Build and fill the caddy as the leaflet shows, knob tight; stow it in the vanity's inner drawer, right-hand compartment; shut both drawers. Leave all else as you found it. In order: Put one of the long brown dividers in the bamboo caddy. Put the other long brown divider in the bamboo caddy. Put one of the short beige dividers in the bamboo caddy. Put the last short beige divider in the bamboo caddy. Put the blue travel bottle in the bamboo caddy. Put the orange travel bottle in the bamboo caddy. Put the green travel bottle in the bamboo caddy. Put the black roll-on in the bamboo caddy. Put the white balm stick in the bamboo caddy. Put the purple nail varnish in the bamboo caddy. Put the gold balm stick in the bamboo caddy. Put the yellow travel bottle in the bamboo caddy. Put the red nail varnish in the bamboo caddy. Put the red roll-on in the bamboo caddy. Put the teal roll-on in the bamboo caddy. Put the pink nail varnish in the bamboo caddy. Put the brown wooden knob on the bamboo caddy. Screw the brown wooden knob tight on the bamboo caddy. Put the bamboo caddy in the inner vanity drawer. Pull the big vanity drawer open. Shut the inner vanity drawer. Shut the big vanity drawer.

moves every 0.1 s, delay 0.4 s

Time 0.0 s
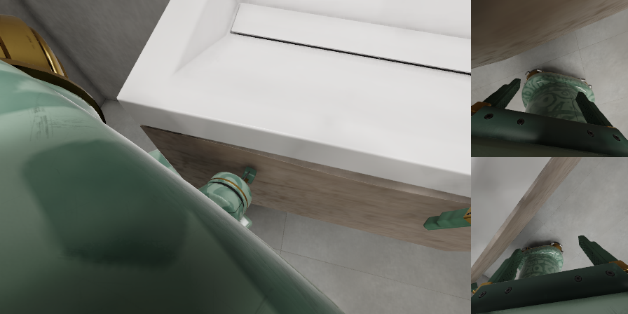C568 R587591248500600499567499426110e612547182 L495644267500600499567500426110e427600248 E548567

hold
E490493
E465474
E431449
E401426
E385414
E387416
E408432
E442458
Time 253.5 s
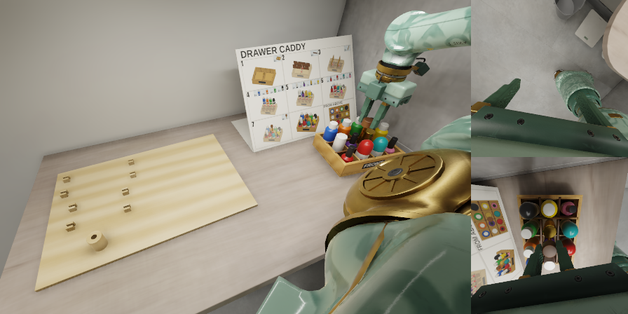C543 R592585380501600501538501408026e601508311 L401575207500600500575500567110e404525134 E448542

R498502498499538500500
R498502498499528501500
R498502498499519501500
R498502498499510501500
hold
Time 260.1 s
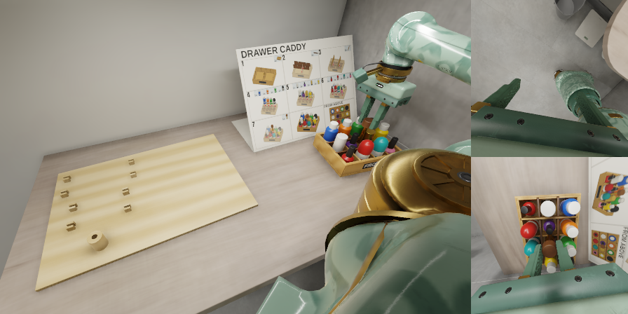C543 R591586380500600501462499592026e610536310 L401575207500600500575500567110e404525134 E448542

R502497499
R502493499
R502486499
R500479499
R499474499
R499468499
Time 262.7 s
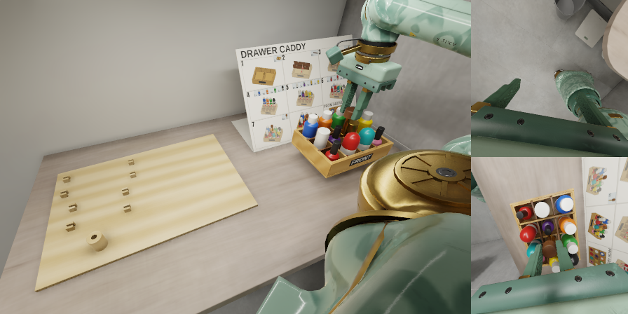C543 R567570366500600500460500591026e609527309 L401575207500600500575500567110e403524134 E448542

R458496482500493500500
R458496483500493501500
R458496483500493501500e477512531
R458496483500493501500
R457496484500492500500
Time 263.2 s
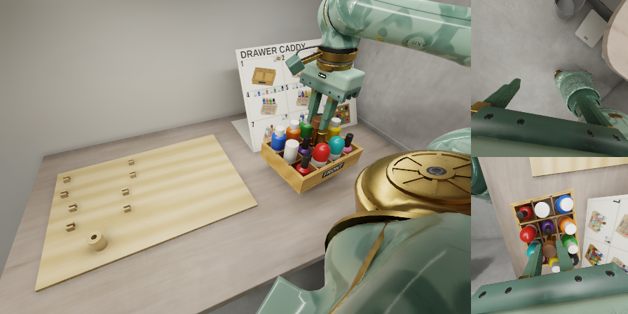C543 R544570355501600500447501585026e604526317 L401575207500600500575500567110e403524134 E448542

R457496485500492501500
R457496486500493501500
R456496486500493501500e448530531
R455496486501493502500e451510522
R456495486501493501500e455498517
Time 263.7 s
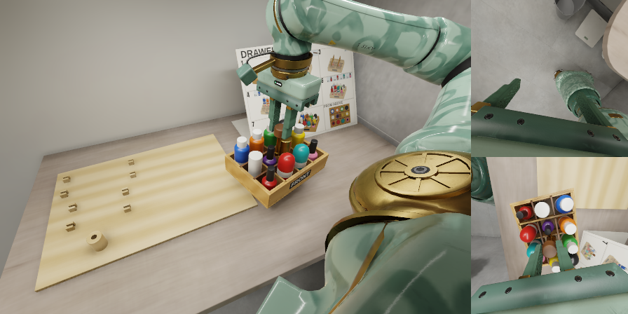C543 R521570346502600500436501577026e590532335 L401575207500600500575500567110e404524134 E448542

R458495486500493500500e456494514
R460496488500493499500e459490511
R467495491500495500500e467489506
R477495493500496500500e477489503
R489495496e490493502
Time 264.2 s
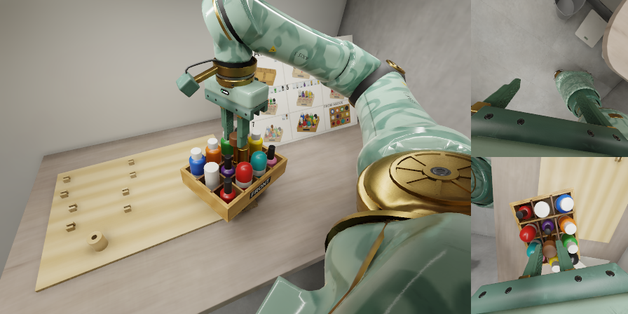C543 R497570339500600500427500568026e563544350 L401575207500600500575500567110e404524134 E448542

Re498498501
R501496500
R501496499
hold
B499501504
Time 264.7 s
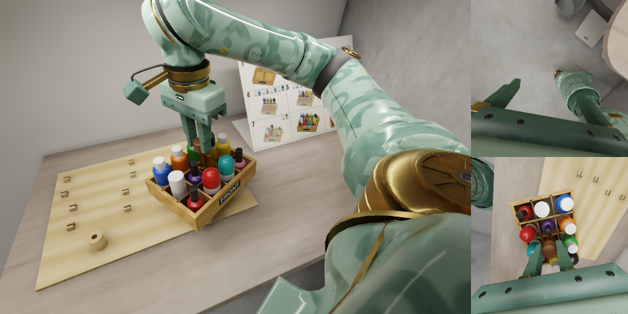C543 R482569335501600500421501561026e547540353 L401575207500600500575500567110e404524134 E448542

B495505515
B490510528
B485514541
B480517553
B477520563
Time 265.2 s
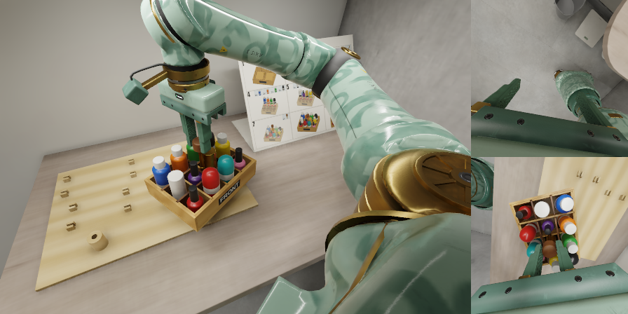C543 R482570335501600500421501561026e547540352 L401574206500600500575500567110e404524134 E448542

B475522569
B474523572
B473524573
B474523571
B477521564
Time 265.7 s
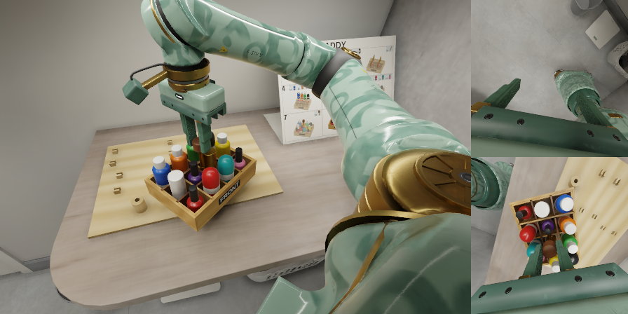C543 R482570335501600500421501561026e547540352 L401574206500600500575500567110e404524134 E448542

B479519557
B484515545
B488511532
B493506518
B498502507
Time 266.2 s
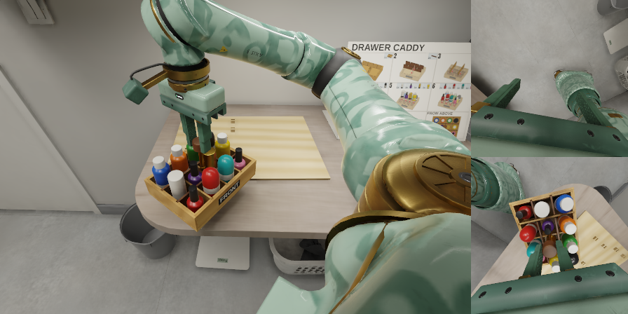C543 R482569335501600500421501561026e547540353 L401574207500600500575500567110e404525134 E448542

B501500502
B502500503
B504500505
B505499507
B506499509
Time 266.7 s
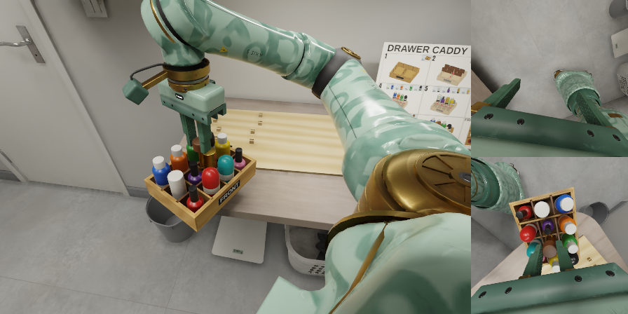C543 R482569335501600500421501561026e547540353 L401574207500600500575500567110e404525135 E448542

B507500512
B507500514
B508500515
B510499517
B511499519
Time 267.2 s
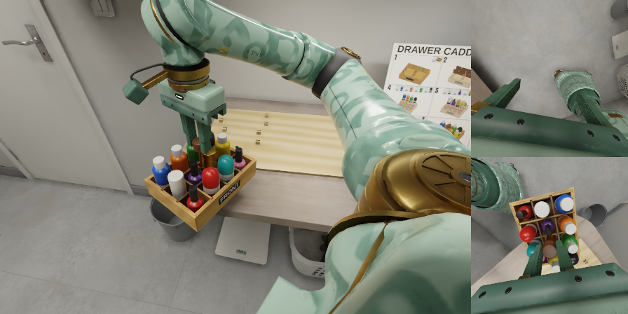C543 R482569335501600500421501561026e547540353 L401574207500600500575500567110e404524134 E448542

B512500522
B514500524
B514499525
B515499526
B516500528
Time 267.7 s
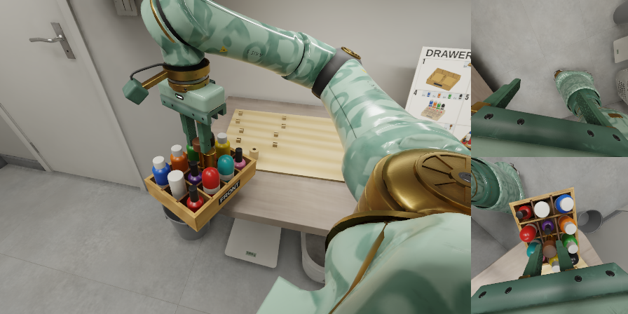C543 R482570335501600500421501561026e547540352 L401574206500600500575500567110e404524134 E448542

B517500531
B518500533
B519500533
B520499534
B521499537
